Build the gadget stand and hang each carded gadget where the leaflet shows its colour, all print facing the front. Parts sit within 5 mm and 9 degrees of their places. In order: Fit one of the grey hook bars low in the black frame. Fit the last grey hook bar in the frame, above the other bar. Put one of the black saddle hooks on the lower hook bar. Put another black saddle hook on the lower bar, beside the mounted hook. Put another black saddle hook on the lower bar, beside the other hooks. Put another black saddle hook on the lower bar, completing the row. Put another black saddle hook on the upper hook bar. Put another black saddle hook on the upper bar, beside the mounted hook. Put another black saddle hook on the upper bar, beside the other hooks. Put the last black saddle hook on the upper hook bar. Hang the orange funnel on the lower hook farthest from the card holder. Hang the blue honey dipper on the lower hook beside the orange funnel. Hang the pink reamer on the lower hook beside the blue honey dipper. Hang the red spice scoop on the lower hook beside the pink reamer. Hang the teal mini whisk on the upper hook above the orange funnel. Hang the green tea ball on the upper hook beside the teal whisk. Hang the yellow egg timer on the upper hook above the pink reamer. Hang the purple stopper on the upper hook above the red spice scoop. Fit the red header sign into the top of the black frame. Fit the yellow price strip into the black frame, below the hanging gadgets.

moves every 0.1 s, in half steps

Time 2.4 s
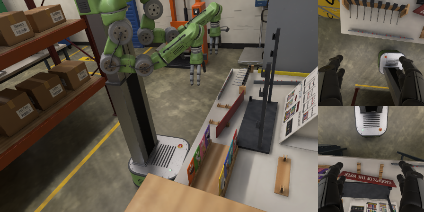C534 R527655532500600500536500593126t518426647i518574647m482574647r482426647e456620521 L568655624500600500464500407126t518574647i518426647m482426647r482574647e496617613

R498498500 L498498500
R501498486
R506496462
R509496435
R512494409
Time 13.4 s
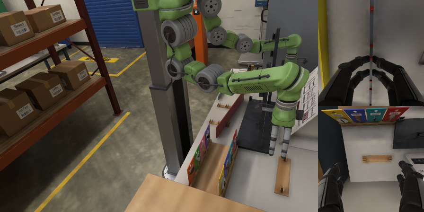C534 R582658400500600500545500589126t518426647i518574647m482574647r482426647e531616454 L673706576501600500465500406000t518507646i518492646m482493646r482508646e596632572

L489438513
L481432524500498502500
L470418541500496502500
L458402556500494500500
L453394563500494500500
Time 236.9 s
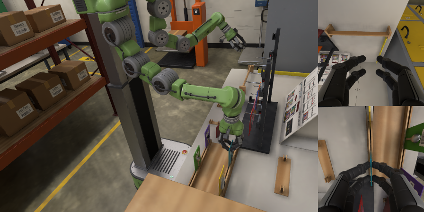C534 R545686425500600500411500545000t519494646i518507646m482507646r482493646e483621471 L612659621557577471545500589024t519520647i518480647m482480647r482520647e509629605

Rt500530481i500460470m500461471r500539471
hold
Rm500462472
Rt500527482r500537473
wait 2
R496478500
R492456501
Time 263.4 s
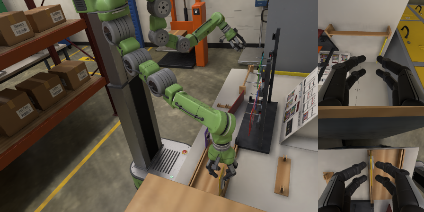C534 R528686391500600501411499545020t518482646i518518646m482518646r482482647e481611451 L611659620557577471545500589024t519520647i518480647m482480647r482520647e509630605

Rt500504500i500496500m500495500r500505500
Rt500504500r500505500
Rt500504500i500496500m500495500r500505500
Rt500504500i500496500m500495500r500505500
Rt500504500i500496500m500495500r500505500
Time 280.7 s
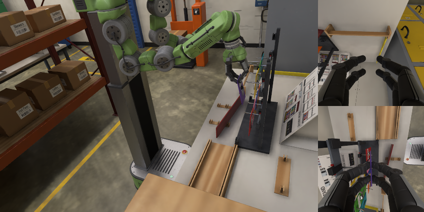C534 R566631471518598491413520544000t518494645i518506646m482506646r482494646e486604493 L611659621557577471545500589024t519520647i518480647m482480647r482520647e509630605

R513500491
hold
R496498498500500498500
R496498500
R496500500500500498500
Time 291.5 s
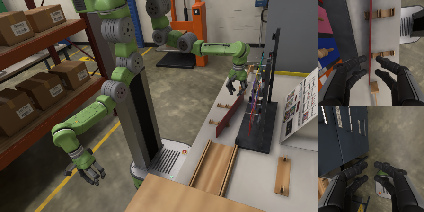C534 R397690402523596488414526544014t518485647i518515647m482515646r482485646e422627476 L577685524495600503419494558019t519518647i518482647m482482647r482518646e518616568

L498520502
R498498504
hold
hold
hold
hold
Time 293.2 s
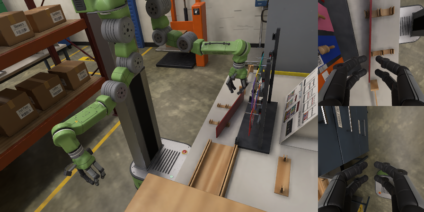C534 R397690402523597488414526544014t518485647i518515647m482515646r482485646e422627476 L578683526495600503419495558019t519518647i518482647m482482647r482518646e518616568

L500526502
L498514502
hold
hold
hold
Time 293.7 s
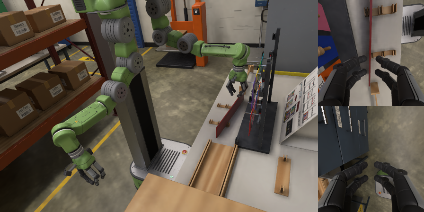C534 R397690402523597488414526544014t518485647i518515647m482515646r482485646e422627476 L578686526496600503419495558019t519518647i518482647m482482647r482518646e518617568

hold
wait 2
L500518504
L502536504
L502540504
L500534504
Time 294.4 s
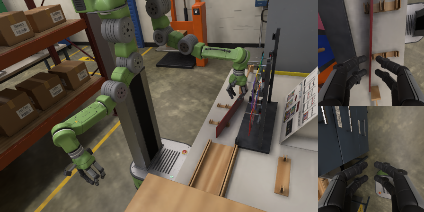C534 R397690402523597488414526544014t518485647i518515647m482515646r482485646e422627476 L578693526495600503419494558019t519518647i518482647m482482647r482518646e519619568

L500530504
L498530502
L498530502
L500528502
L500524502
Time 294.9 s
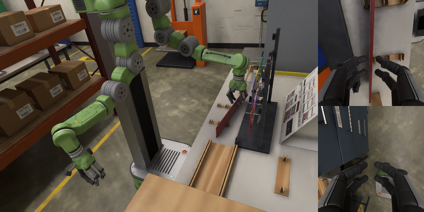C534 R397690402523597488414526544014t518485647i518515647m482515646r482485646e422627476 L578702526495600503419494558019t519518647i518482647m482482647r482518646e519622567

L498522504
L500514502
L500504502e498508502
Re500494500 Le496512502
hold
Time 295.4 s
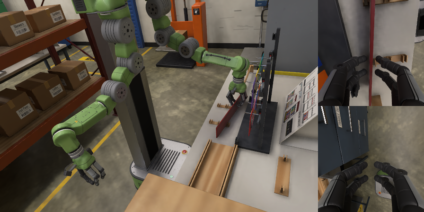C534 R397690402523597488414526544014t518485647i518515647m482515646r482485646e422627476 L578704526496600503419495558019t519518647i518482647m482482647r482518646e519624568

hold
hold
Lt500497500i500503500m500503500r500498500
Lt500495500i500505500m500505500r500495500
Lt500495500
Lt500495500i500505500m500505500r500495500
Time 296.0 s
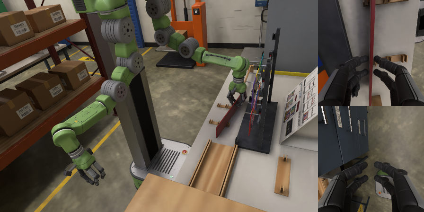C534 R397690402523597488414526544014t518485647i518515647m482515646r482485646e422626476 L578704526496600503419495558010t519513647i518487647m482486647r482514646e519624568

Lt500495500i500505500m500505500r500495500
Lt500495500i500505500m500505500r500495500
Lt500495500i500505500m500505500r500495500
Lt500499500i500501500m500501500r500495500
Lt500493497i500510496m500510496r500491496
Lt500482490i500526485m500526485r500476486
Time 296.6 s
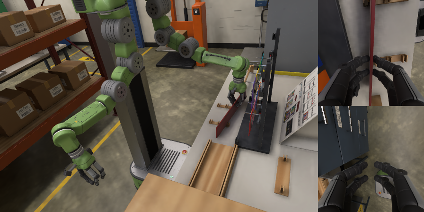C534 R397690402523597488414526544014t518485647i518515647m482515646r482485646e422626476 L578704526496600503419495558003t519509647i518490647m482490647r482509647e519624568

Lt500472483i500539473m500539473r500464474
Lt500471480i500541469m500541469r500461470
Li500540470m500540470r500462471
Lt500472481m500540471r500462472
Lt500472482
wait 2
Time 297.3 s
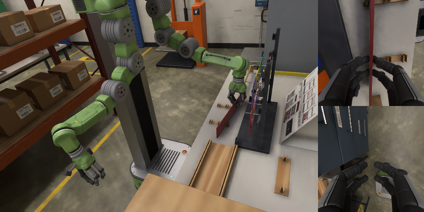C534 R397690402523597488414526544014t518485647i518515647m482515646r482485646e422626476 L578704526496600503419495558000t519506646i518491646m482492646r482507646e519624568

L500480502
L498462502
L498454502
L496452502
L494448503
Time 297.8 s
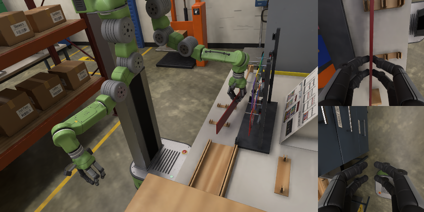C534 R397690402523597488414526544014t518485647i518515647m482515646r482485646e422626476 L578695526496600503419495558000t519506646i518491646m482492646r482507645e518622568

L487444505
L479432512
L470418517
L468410521
L472414519
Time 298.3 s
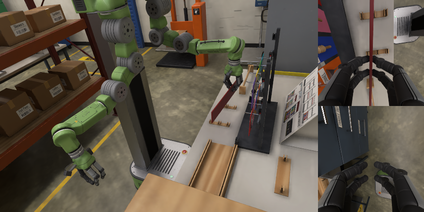C534 R397690402523597488414526544014t518485647i518515647m482515646r482485646e422626476 L572676529497600503419496558000t519506646i518491646m482492646r482507645e511616573

L480428514
L489446507
L496470504
L498490502
hold
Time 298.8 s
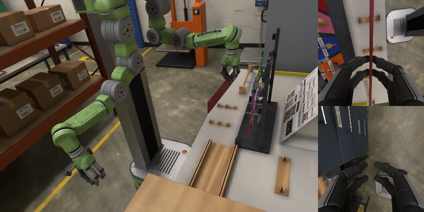C534 R397690402523597488414526544014t518485647i518515647m482515646r482485646e422626476 L569664531496600503419495558000t519506646i518491646m482492646r482507645e510610574

hold
B500501500
B503509500
L500498502 B509523500
B514536499
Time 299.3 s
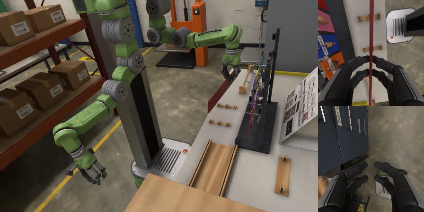C534 R399691404524596488414527544014t518485647i518515647m482515646r482485646e425626479 L571663533497600504419495558000t519506646i518491646m482492646r482507645e513610577

B516542499
B515539500
B511527500
B505512500
hold
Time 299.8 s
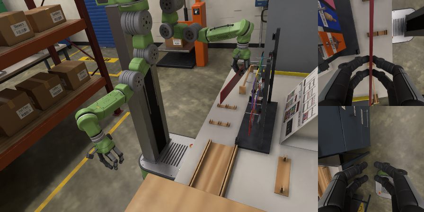C534 R416688419522597487414526544014t518485647i518515647m482515646r482485646e438626491 L588665547495600502419495558000t519506646i518491646m482492646r482507645e526610589

hold
hold
hold
hold
hold
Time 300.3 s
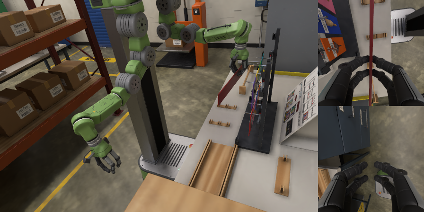C534 R413690417523596488414526544014t518485647i518515647m482515646r482485646e438626491 L585664545496600503419495559000t519506646i518491646m482492646r482507645e526610588

hold
hold
hold
Re500498500 L480492480498498496500e490512497
Re500496500 L466486460495496493500e480522496
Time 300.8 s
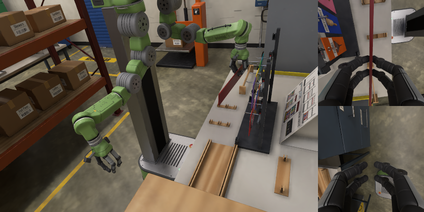C534 R413690416523597488414526544014t518485647i518515647m482515646r482485646e438626490 L584663543497600503419496558000t519506646i518491646m482492646r482507645e525611588

L450474438493496489500
L442458420491494487500
L443438408491494487500
L454422405491494487500
L466410406489494487500
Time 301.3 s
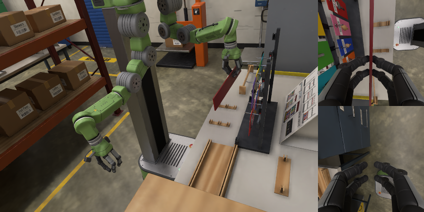C534 R413690417523597488414526544014t518485647i518515647m482515646r482485646e438626490 L571650521509599496416510554000t519506646i518491646m482492646r482507645e520608582

L479404413491494487500
L498394425491494489500
L515386437491494489500
L538386462491496487500t500473483i500541470r500463473
L560388486491496489500
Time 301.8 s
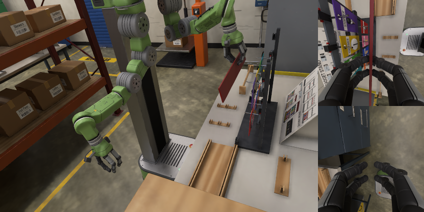C534 R413690417523597488414526544014t518485647i518515647m482515646r482485646e438626491 L573622501521597491415523548000t519506646i518491646m482492646r482507645e523592568

L577396510493496491500
L588404525493496491500
L591412532495498491500
L587418533495498491500
L572434528495498493500
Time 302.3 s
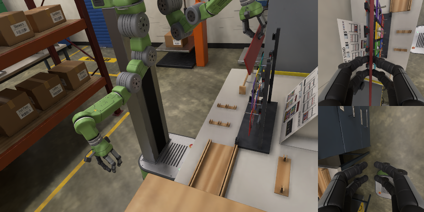C534 R413690417523597488414526544014t518485647i518515647m482515646r482485646e438626491 L596597506528595487416531544000t519507646i518492646m482492646r482507645e535577565

L556454520496498496500
L541480508498498496500
L530502499
L514508497498500498500
hold
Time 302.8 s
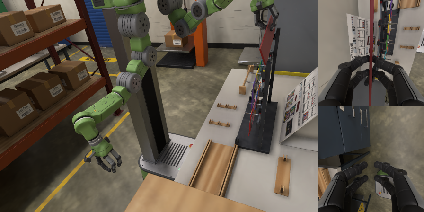C534 R413690417523597488414526544014t518485647i518515647m482515646r482485646e438626490 L607592507531594486416534543000t519507646i518492646m482492646r482507645e542573564

hold
hold
hold
hold
L500500504
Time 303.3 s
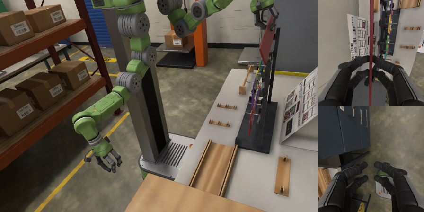C534 R413690417523597488414526544014t518485647i518515647m482515646r482485646e438626491 L607592507531594486416534543000t519507646i518492646m482492646r482507645e542574564

hold
hold
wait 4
L499498506
hold
hold
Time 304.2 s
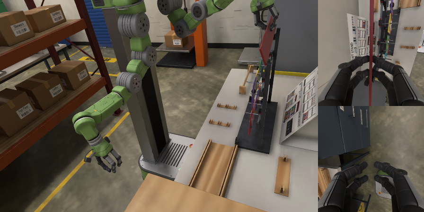C534 R413690417523597488414526544014t518485647i518515647m482515646r482485646e438626491 L607593507531594486416534543000t519507646i518492646m482492646r482507645e542574564

Li500541469
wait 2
L500502504
L500506504
L501510506498502500500
L501510506
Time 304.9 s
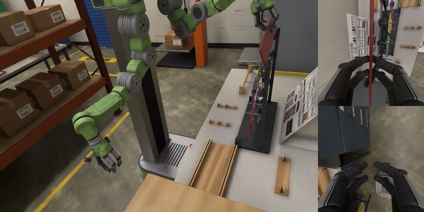C534 R413690417523597488414526544014t518485647i518515647m482515646r482485646e438626491 L607594508531594485417534543000t519507646i518492646m482492646r482507645e542575564

L499510506
L500508504
L500508504
L498510504
L498510504
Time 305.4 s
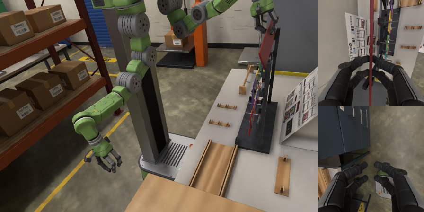C534 R413690417523597488414526544014t518485647i518515647m482515646r482485646e438626490 L607598508531594485417534543000t519507646i518492646m482492646r482507645e541577565

L500508504502500504500
Re500498498 L502504502507500513500e524490482
L508504499510500519500
L512502497510500521500
L510504499510500521500e535454477
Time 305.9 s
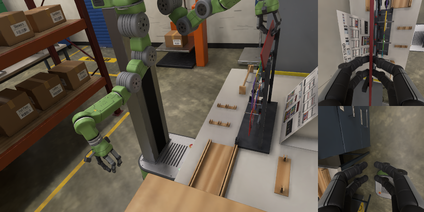C534 R413690417523597488414526544014t518485647i518515647m482515646r482485646e438625490 L609598507518598492413519545000t519507646i518492646m482492646r482507645e547571561

Re500504500 L512506501510500521500e537458478
Re500510500 L512508501510500521500e536462480
Re500510500 L512510503508500517500e532470481
Re500506498 L508510503506500515500e524478486
L502512502
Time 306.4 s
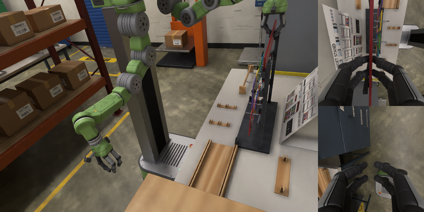C534 R413690417523596488414526544014t518485647i518515647m482515646r482485646e438627491 L611599507502600501411501546000t519506646i518491646m482492646r482507645e555561556

L500516502500500504500
L498520504
L500498504500500500500
L502498504500500502500
hold
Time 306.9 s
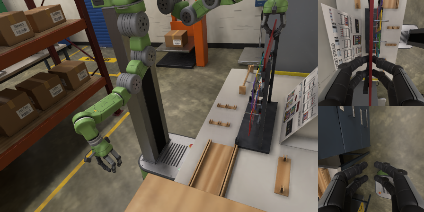C534 R413690417523597488414526544014t518485647i518515647m482515646r482485646e438627491 L611599507501600502411500546000t519507646i518492646m482492646r482507645e556560556

hold
hold
hold
L498500502t500476485i500538472m500536475r500467478
L498498500t500480489i500533478m500531481r500472484
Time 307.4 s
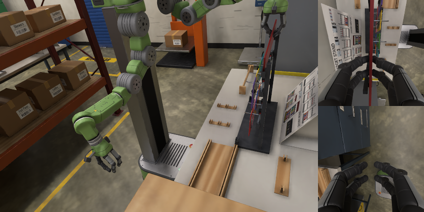C534 R413690417523597488414526544014t518485647i518515647m482515646r482485646e438627491 L611599507501600502411500546000t519507646i518492646m482492646r482507645e556560556

L496498498t500483491i500530482m500527485r500476487
L494500497t500485492i500527484m500524487r500479489e503510494
Re500502498 L496504500t500486493i500525486m500522489r500481490e502518496
L498506504t500487494i500523487m500520490r500482491
L499508506t500488494i500522488m500519491r500483492
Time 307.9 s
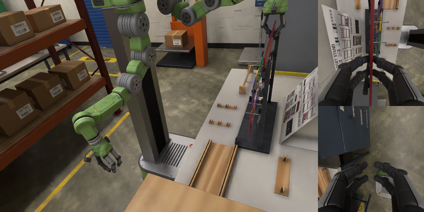C534 R413690417523596488414526544014t518485647i518515647m482515646r482485646e438627491 L611599506502600501411501546000t519508646i518492646m482492646r482508645e556561555

L499512506t500488495i500521489m500518492r500484493
L501516506t500489495i500520489m500517492
L502518504r500485494
L502522504i500519490m500516493
L502500504
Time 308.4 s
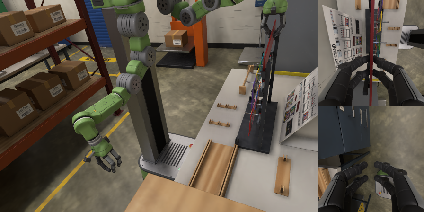C534 R413690417523596488414526544014t518485647i518515647m482515646r482485646e438627491 L611599506502600501411501546000t519508647i518492646m482492646r482508646e556562555

L502498504500500502500t500488494i500516492r500484493
hold
hold
hold
hold
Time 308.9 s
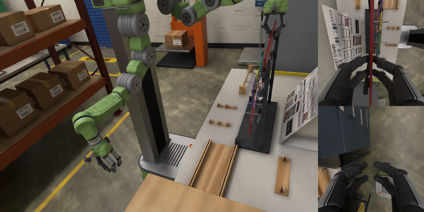C534 R413690417523597488414526544014t518485647i518515647m482515646r482485646e438627491 L611599506501600501411501546001t519508646i518491646m482492646r482508646e556561555

L499500506
L501500508
L503500510
L503500512
L501500512
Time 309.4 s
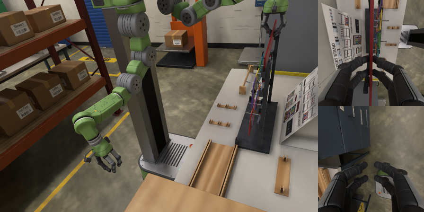C534 R413690417523597488414526544014t518485647i518515647m482515646r482485646e438627491 L612599507502600501411501546001t519508646i518491646m482492646r482508646e556561556

L499504508
L500506504
L498508502
L498510500
L498514500
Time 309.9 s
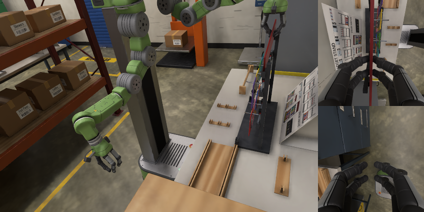C534 R413690417523596488414526544014t518485647i518515647m482515646r482485646e438627491 L611599508502600501411501546000t519508646i518491646m482492646r482508646e556562556

L498518500
L498520500
L498524500t500489495r500485493
L500500500500500502500
hold
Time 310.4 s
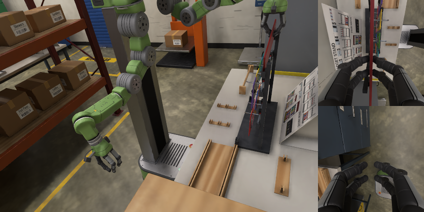C534 R413690417523596488414526544014t518485647i518515647m482515646r482485646e438627491 L611599507502600501411501546001t519508646i518491646m482491646r482508645e556561556

hold
hold
hold
hold
L499492506
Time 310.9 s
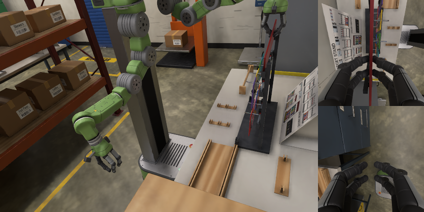C534 R413690417523596488414526544014t518485647i518515647m482515646r482485646e438627491 L611599507502600501411501546001t519508646i518491646m482491646r482508645e556561556

L501486510500500502500
L506486519e508496505
Re500502498 L509492525e507508509
L509494527
L507490525
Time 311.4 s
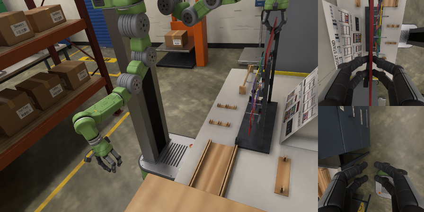C534 R413690417523597488414526544014t518485647i518515647m482515646r482485646e438627491 L614597512501600501411501546001t519508646i518491646m482491646r482508645e557561558

L504486519
L501478508
L498472504
L498470504
L498470504
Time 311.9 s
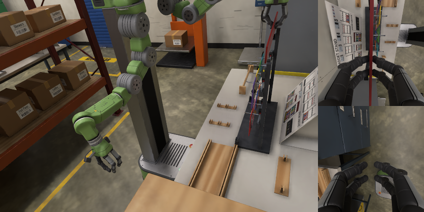C534 R413690417523597488414526544014t518485647i518515647m482515646r482485646e438627491 L614591513501600501411500546001t519508646i518491646m482491646r482508645e558555559

L498472504
L498474504
L500472504
L500472504
L498476504
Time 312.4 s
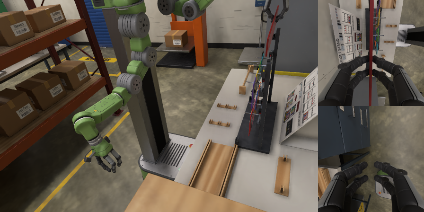C534 R413690417523597488414526544014t518485647i518515647m482515646r482485646e438627491 L614584513501600501411500546001t519508646i518491646m482491646r482508645e558548559

L498484504
hold
hold
hold
hold
L489504509493500489500t500481490i500527485m500526485r500475486
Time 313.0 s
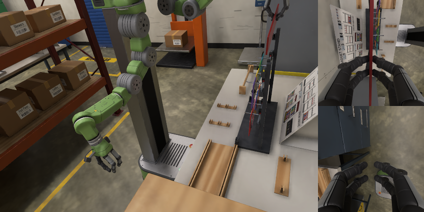C534 R413690417523597488414526544014t518485647i518515647m482515646r482485646e438627491 L614583513501600501411500546001t519508646i518491646m482491646r482508645e558547559

L478510514486500476500t500472482i500538473m500538473r500463474
L472512517485500472500t500471481i500540471m500540471r500461472
L472510517485500472500
L472510513487500472500
L473510505488500477500i500540471
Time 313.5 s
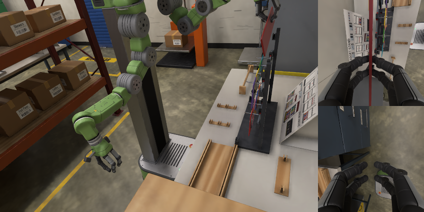C534 R413690417523596488414526544014t518485647i518515647m482515646r482485646e438627491 L609586515526596488415528544000t519506646i518491646m482492646r482507645e547571565

L479506492493500487500e474532503
L482502480e483498492
Re500498500 L485498474e489484489
L486498478e491488487
L491498489e495494491
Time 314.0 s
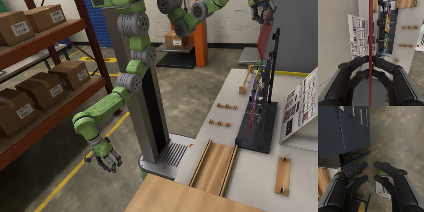C534 R413690417523597488414526544014t518485647i518515647m482515646r482485646e438627491 L605587510531594486417534544000t519506646i518491646m482492646r482507645e542574564

L496498500e498498496
Le498500498
hold
hold
hold
hold
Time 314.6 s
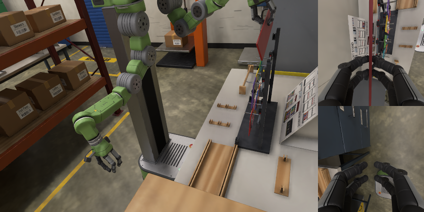C534 R413690417523597488414526544014t518485647i518515647m482515646r482485646e438627491 L604587509531594485417534544000t519506646i518491646m482492646r482507645e542573564

hold
hold
Lt500474483i500538473m500538473r500464474
L500502504t500476485i500536476m500535476r500466477
L502506502498500498500t500478487i500534479m500533479r500468480
L504508502t500479488i500532480m500532480r500470481
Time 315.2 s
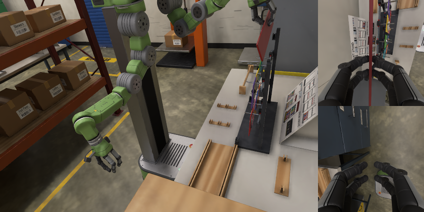C534 R413690417523597488414526544014t518485647i518515647m482515646r482485646e438627491 L605588509532594485417535543000t519507646i518491646m482492646r482507645e542574564

L502510502i500531481m500531481r500471482
L502510502t500480489i500530482m500530482r500472483
L502508502
L502508502t500481490i500529483m500529483r500473484
L502508500498500498500
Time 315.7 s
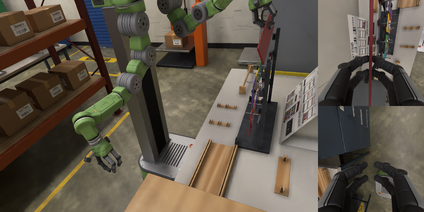C534 R413690417523597488414526544014t518485647i518515647m482515646r482485646e438627491 L606591509532594485417535543000t519507646i518491646m482492646r482507645e542577564

L502508500m500528483
L502510502
L502510502
L504508502
L504508502498500498500
